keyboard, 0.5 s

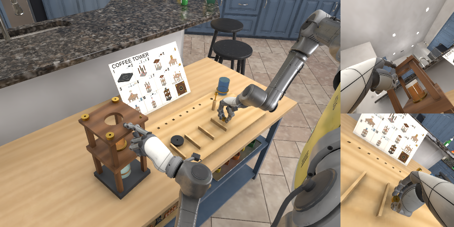R 284 781 884, -1 100 0, -49 0 87, 15, tips 16 35 134, 26 65 135, 6 67 135, -11 44 64. L -104 585 525, -75 49 44, 43 87 -24, 0, tips 27 -85 102, 31 -119 131, 5 -44 70, -11 -40 63. Base. Camera 836, 2 65 76, 100 -2 0

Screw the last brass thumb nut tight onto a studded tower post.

R> a49 r83 s25 q8 x14 thumb -1 -3 0 index 0 2 0 middle 0 1 1 ring 0 1 -2
